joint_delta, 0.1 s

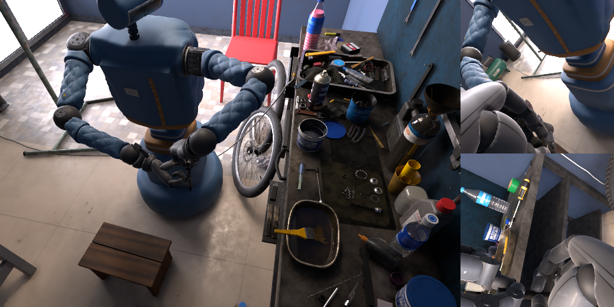R joints 83 -5 -91 71 -84 8 -92, 504 311 85, -42 90 4, 81 40 -44, 0, tips 17 36 107, 24 52 109, 6 45 63, -14 43 56. L joints 129 55 -117 87 142 -88 -94, 505 307 126, 0 0 -100, 49 87 0, 8, tips 16 -34 123, 25 -59 124, 6 -58 123, -13 -41 62. Torso joints 214. Camera 1057 563 876, -63 -13 -76, -20 98 0

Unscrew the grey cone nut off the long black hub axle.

R500500501500501501500500t505515494i499481482m500500500r500500500 L536589492600447651749492t501491497i500506498m500503499r500500498
